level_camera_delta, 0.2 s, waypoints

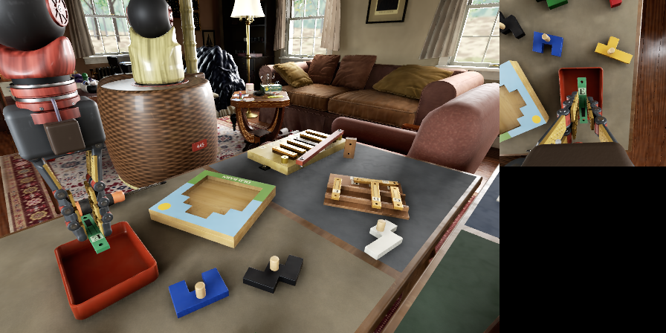R -241 248 331, 1 100 0, -75 0 -66, 16. Camera 348, -1 43 90, 100 1 0

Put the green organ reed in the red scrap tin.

R500503501500500500492
